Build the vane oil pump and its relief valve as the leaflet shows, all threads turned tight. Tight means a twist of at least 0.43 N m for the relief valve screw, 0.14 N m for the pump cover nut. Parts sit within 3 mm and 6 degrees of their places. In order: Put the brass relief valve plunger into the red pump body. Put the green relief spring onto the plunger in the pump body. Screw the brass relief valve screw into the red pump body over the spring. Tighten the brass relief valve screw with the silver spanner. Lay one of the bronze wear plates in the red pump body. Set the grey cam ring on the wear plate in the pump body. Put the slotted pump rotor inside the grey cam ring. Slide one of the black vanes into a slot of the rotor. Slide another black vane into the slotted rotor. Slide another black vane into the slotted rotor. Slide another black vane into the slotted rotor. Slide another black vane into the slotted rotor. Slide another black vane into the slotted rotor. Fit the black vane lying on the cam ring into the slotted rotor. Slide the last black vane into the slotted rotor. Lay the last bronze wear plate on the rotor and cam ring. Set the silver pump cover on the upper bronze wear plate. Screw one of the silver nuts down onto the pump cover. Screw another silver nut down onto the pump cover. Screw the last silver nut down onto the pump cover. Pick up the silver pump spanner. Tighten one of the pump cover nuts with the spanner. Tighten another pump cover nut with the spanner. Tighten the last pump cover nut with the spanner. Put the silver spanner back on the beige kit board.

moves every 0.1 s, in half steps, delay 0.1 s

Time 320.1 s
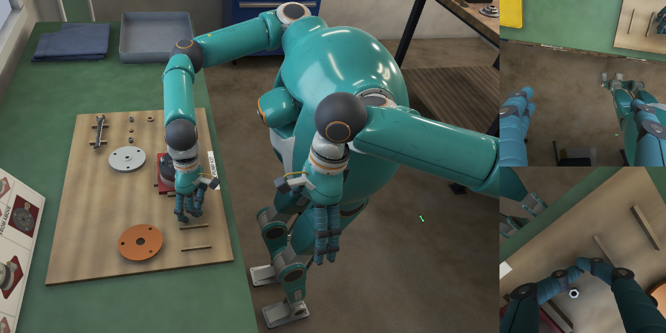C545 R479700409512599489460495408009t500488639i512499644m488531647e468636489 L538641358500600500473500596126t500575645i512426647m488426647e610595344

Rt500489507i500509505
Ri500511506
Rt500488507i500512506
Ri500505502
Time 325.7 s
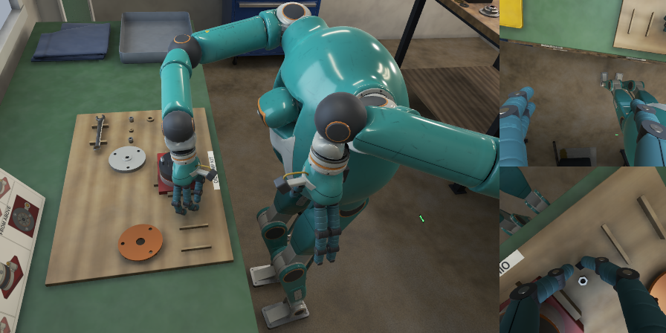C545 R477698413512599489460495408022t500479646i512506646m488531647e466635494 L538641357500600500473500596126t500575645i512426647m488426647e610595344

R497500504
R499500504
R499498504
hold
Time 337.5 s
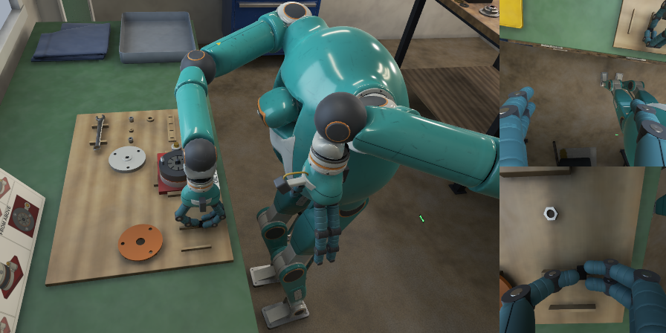C545 R483702400499600498598501520005t500487629i512510631m488510631e477635474 L538641357500600500473500596126t500575645i512426647m488426647e610595344

hold
Rt500503499i500497498m500497499
Rt500501500i500499500m500499500
Rt500499500i500501500m500501500
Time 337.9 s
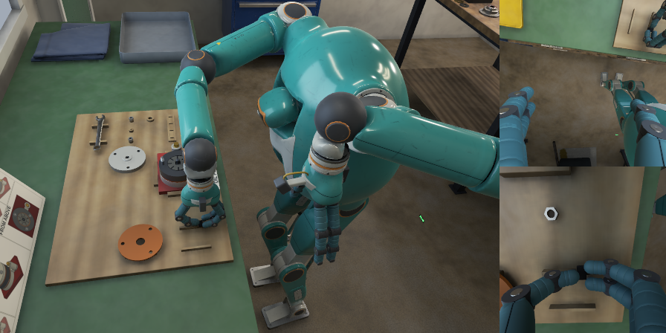C545 R483702400499600498598501520005t500487630i512510631m488510631e477635474 L538641358500600500473500596126t500575645i512426647m488426647e610595344

Rt500498500i500503500m500503500
Rt500496500i500504500m500504500
Rt500495500i500507500m500507500
hold
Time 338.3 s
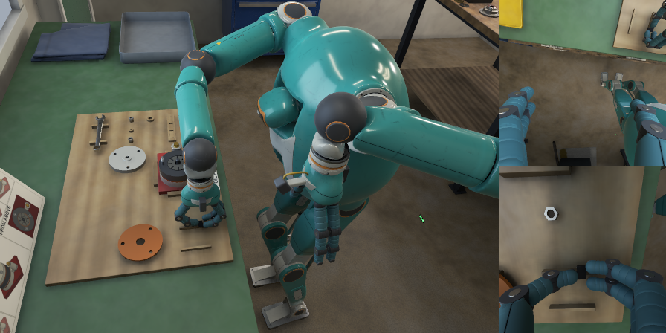C545 R483702400499600498598501520012t500484630i512513631m488513631e477635474 L538641358500600500473500596126t500575645i512426647m488426647e610595344

hold
hold
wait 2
R500492500
R500482500
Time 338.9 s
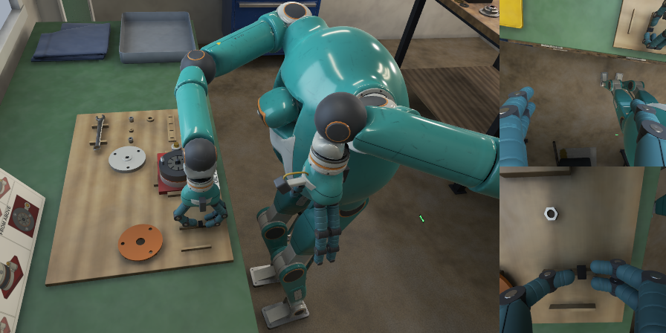C545 R483702400499600498598501520018t500482630i512517631m488517631e477635475 L538641357500600500473500596126t500575645i512426647m488426647e610595344

R500476500
R500476500
R500476500
R500478500
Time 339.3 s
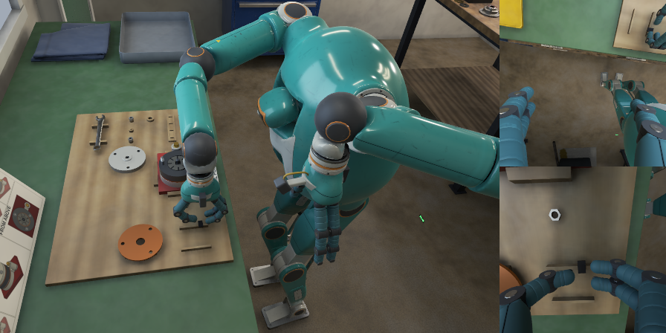C545 R483697400499600498598501520018t500482630i512517631m488517631e476632475 L538641358500600500473500596126t500575645i512426647m488426647e610595344

R500486500
hold
hold
hold
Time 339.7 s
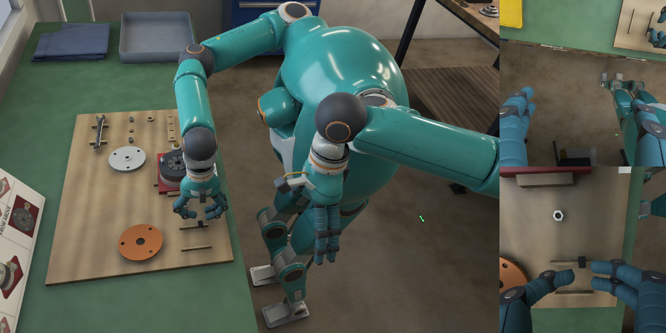C545 R483694400499600498598501520018t500482630i512517631m488517631e476631475 L538641357500600500473500596126t500575645i512426647m488426647e610595344

Rt500509507i500493503m500496504
Rt500507509m500499504
Rt500509507i500494503m500500504
Rt500513501i500500504m500503505
Ri500502505m500504505
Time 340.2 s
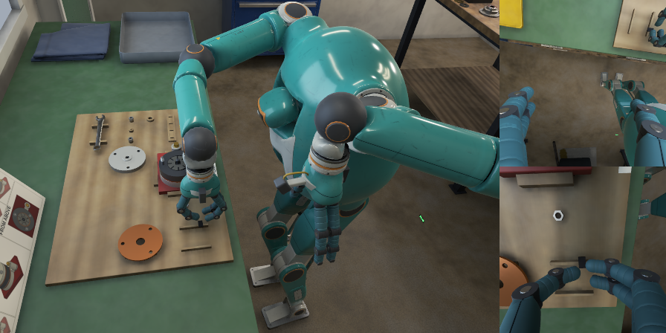C545 R483694400499600498598501520006t500491638i512512635m488517636e476631475 L538641357500600500473500596126t500575645i512426647m488426647e610595344

Ri500504505m500504505
Rt500503500i500504504m500505504
Rt500501501i500505504m500506504
Ri500505504m500506504
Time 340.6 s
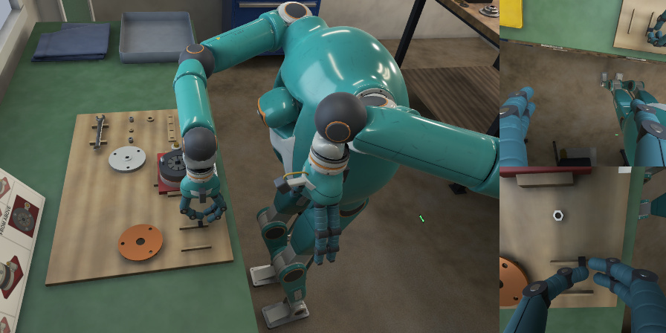C545 R483694400499600498598501520003t500499637i512517641m488523642e476631475 L538641357500600500473500596126t500575645i512426647m488426647e610595344

Rt500499502i500505504m500506503
Rt500497504i500505504m500506503
Rt500495506i500505504m500504503
R500500500500506500500t500495505i500503502m500503502
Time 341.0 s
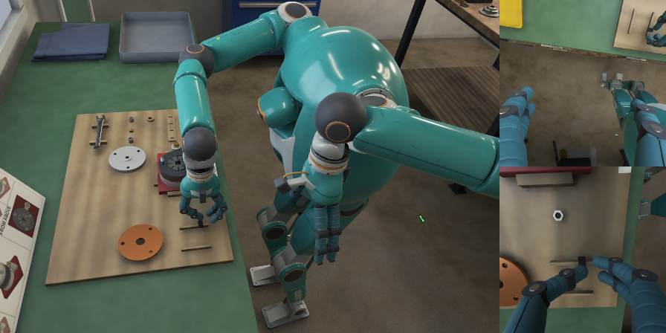C545 R483694400499600498598501520013t500496641i512523646m488530646e476631475 L538641357500600500473500596126t500575645i512426647m488426647e610595344

R500500502503534494500t500496503
R497498506505564491500
R497498508506580489500
R497498508504582488500e495504509
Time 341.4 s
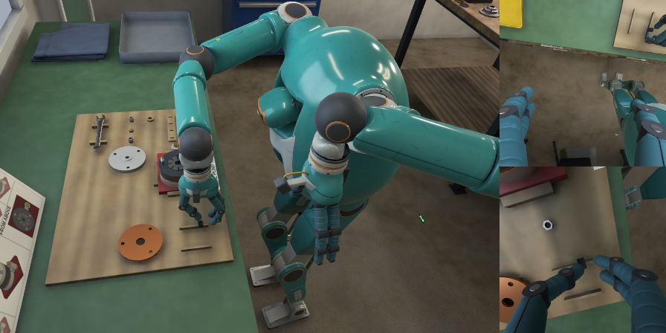C545 R483694401505600500598495481017t500493644i512524646m488531647e476633475 L538641357500600500473500596126t500575645i512426647m488426647e610595344

R497498508502582488500e489504517
R497498508500582486500e484508524
R497500508498582486500
R497498508496582487500
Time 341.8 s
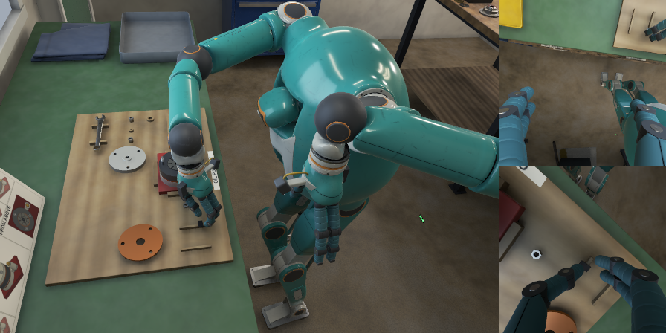C545 R483694402514599494569487429018t500493644i512524646m488531647e473635480 L538641357500600500473500596126t500575645i512426647m488426647e610595344

R497496508494582489500
R498498510492580489500
R498498510492582489500
R498498510489582490500
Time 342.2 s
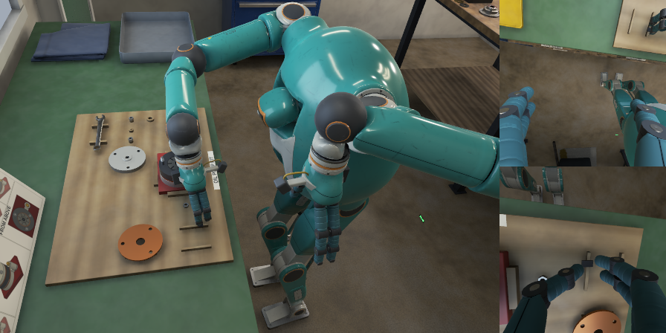C545 R482693404514597480515478404018t500493644i512524646m488531647e469639489 L538641358500600500473500596126t500575645i512426647m488426647e610595344

R499498508489582492500e485512544
R501498508489576494500
R501498504492548497500
R500502502496518497500
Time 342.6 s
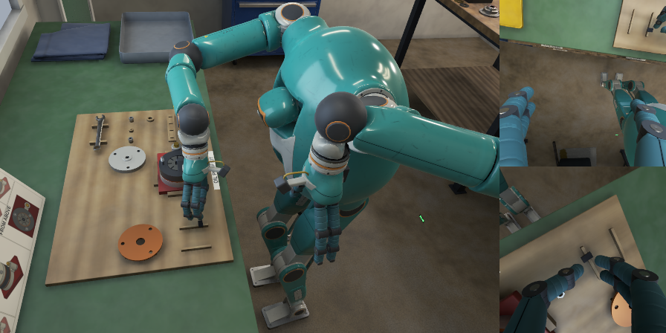C545 R482693405505594468466471410018t500493644i512524646m488531647e466641497 L538641358500600500473500596126t500575645i512426647m488426647e610595344

hold
R500500500
R500500498
R499506492
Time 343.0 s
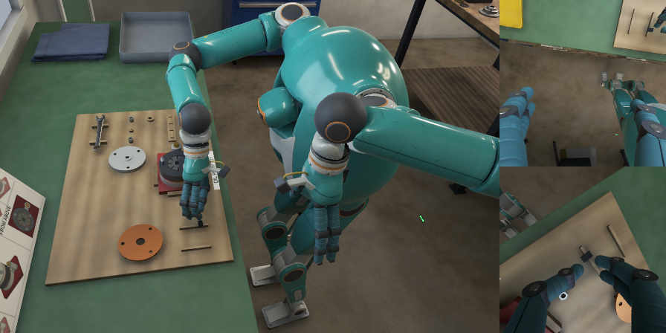C545 R482693405505594467465471411018t500493644i512524646m488531647e466642497 L538641358500600500473500596126t500575645i512426647m488426647e610595344

R498514486502500498500
R498518486
R496516487
R497512491
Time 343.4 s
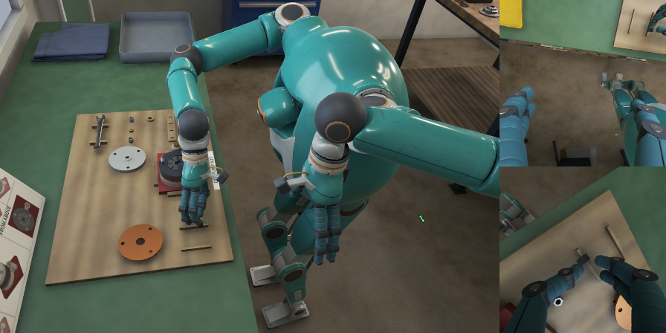C545 R481696402506595468465472411018t500493644i512524646m488531647e468643494 L538641357500600500473500596126t500575645i512426647m488426647e610595344

R501508496
R500508500
R500506502
R500506500
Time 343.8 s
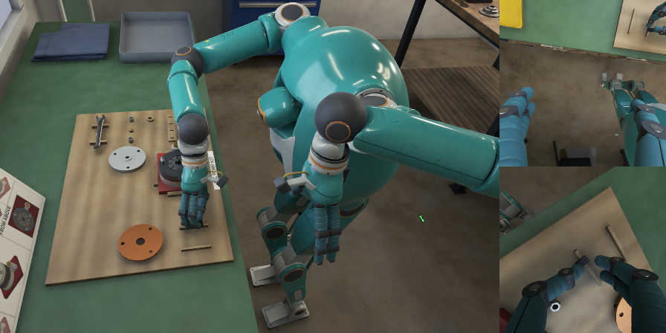C545 R482698402506595468465472411018t500493644i512524646m488531647e468644494 L538641357500600500473500596126t500575645i512426647m488426647e610595344

R500506500
R500506500
R500506502
R497506504
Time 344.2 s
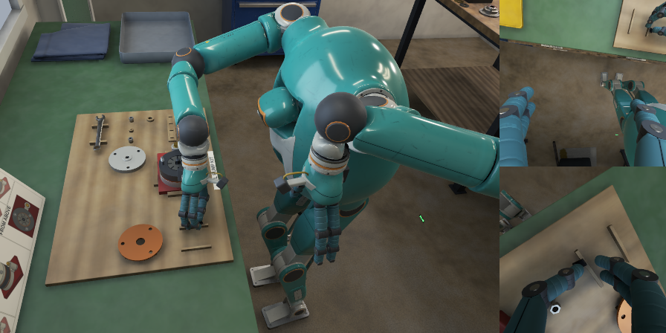C545 R481699402506595468465472411017t500493644i512524646m488531647e468645494 L538641358500600500473500596126t500575645i512426647m488426647e610595344

R497506504t500500501
R497504504t500499501
R497504504t500499502
R497504504t500498502
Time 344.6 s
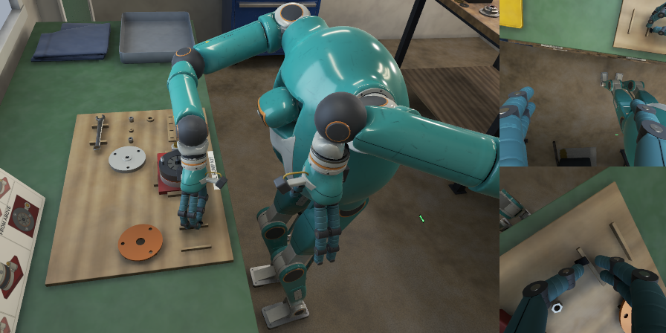C545 R481699403506595468465472411017t500493645i512524646m488531647e468645495 L538641358500600500473500596126t500575645i512426647m488426647e610595344

R499504504
R499502504t500499500
Rt500498499
Rt500497499
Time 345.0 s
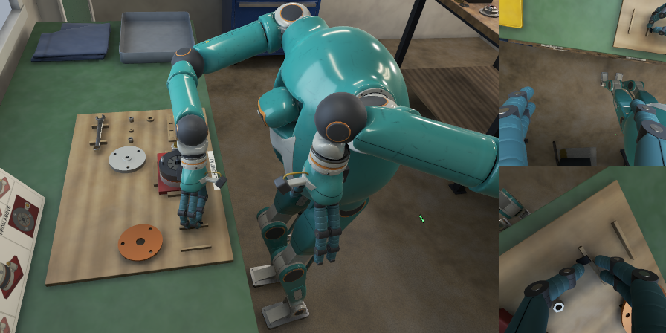C545 R481700403506595468465472411017t500494645i512524646m488531647e468645496 L538641357500600500473500596126t500575645i512426647m488426647e610595344

Rt500496499
Rt500496500
hold
R500500498t500499502
R501500496t500501503
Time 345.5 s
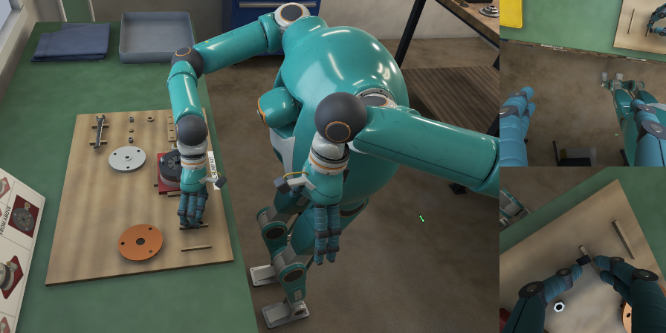C545 R481700403506595468465472411020t500490644i512524646m488531647e468645496 L538641358500600500473500596126t500575645i512426647m488426647e610595344

R501500494t500505502
R501502494t500506501
R501502494
Rt500501500
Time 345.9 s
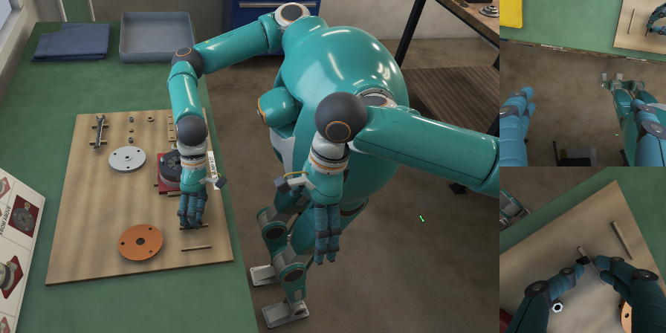C545 R481700403506595468465472411015t500496646i512524646m488531647e468645495 L538641358500600500473500596126t500575645i512426647m488426647e610595344

R501500496t500497499
Rt500493498
Rt500490498
Rt500496499
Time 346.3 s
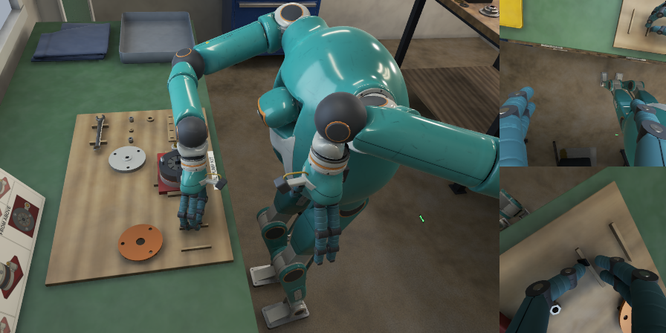C545 R481700402506595468465472411018t500493644i512524646m488531647e468645494 L538641358500600500473500596126t500575645i512426647m488426647e610595344

Rt500501500
Rt500505501
Rt500504501
Rt500502501
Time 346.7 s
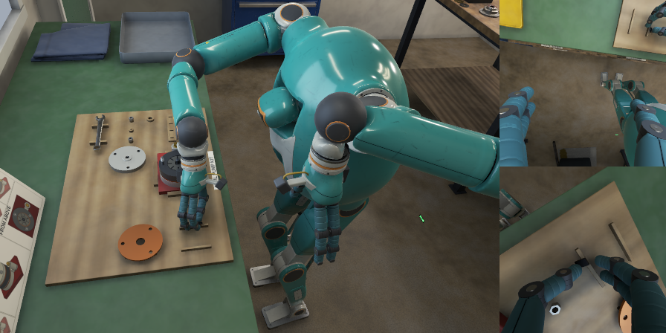C545 R481700402506595468465472411018t500492644i512524646m488531647e468645494 L538641358500600500473500596126t500575645i512426647m488426647e610595344

hold
hold
Rt500499500
R500500500498500500500
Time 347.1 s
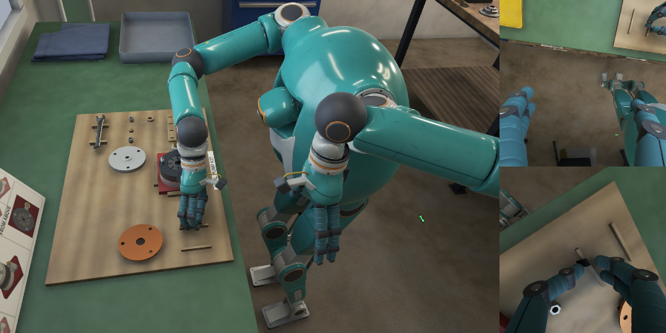C545 R481700402506595468465472411017t500493645i512524646m488531647e468645494 L538641358500600500473500596126t500575645i512426647m488426647e610595344

Rt500498499
R500500500498500500500t500499500
R500500500498500500500
R500500500496500499500t500501500
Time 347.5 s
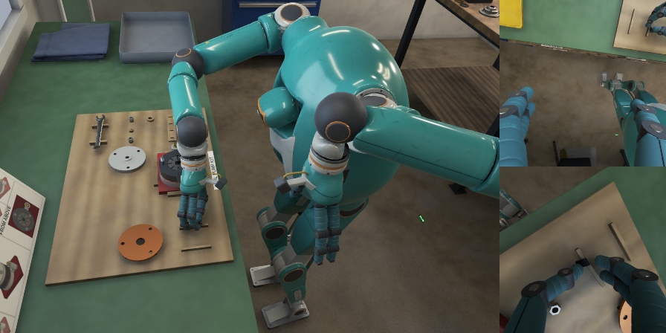C545 R481700402506594467465471411018t500492644i512524646m488531647e468646495 L538641358500600500473500596126t500575645i512426647m488426647e610595344

Rt500501500
hold
R500500500498500500500
hold
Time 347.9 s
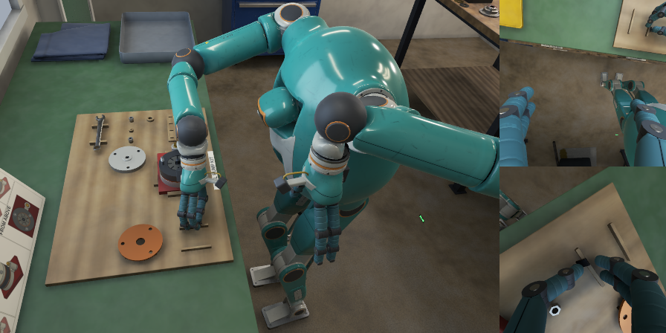C545 R481699402506594465465469412018t500493644i512524646m488531647e468646496 L538641358500600500473500596126t500575645i512426647m488426647e610595344

R500500500498500500500
R500500500496500499500
hold
R500500502498500500500
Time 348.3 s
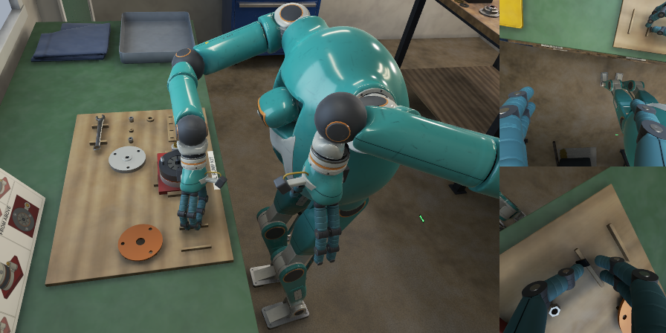C545 R481699402506593463464467412018t500493644i512524646m488531647e468647497 L538641357500600500473500596126t500575645i512426647m488426647e610595344

R500500500498500500500
R500500500498500500500
R500500500498500500500
R500500500498500500500
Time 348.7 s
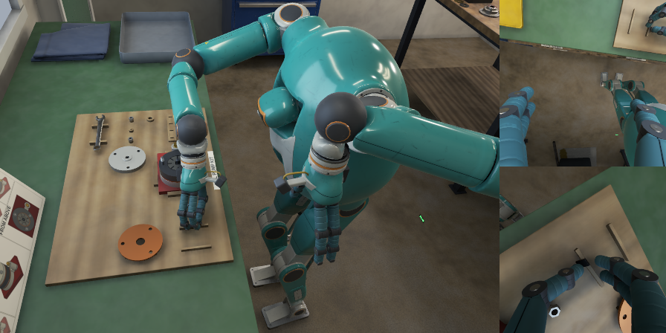C545 R481699402507592462464466413018t500493644i512524646m488531647e468647498 L538641357500600500473500596126t500575645i512426647m488426647e610595344

R500500500498500500500
R500500500498500500500
R500500500496500499500
hold
